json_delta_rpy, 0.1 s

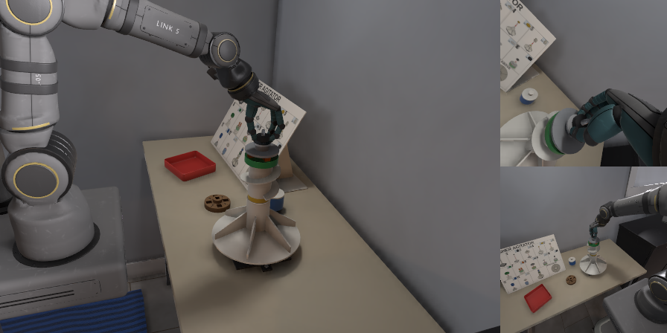R 485 78 306, -1 1 -100, 100 1 -1, 20, tips 13 24 104, 18 56 105, 3 58 106. Base. Camera 193 -679 657, 30 83 -47, 95 -31 5

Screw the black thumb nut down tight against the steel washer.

{"arm": {"position": {"x": 0.3, "y": 0.4, "z": 0.0}, "rotation": {"roll": 0.0, "pitch": -0.1, "yaw": -9.9}, "grip": 0.07}}
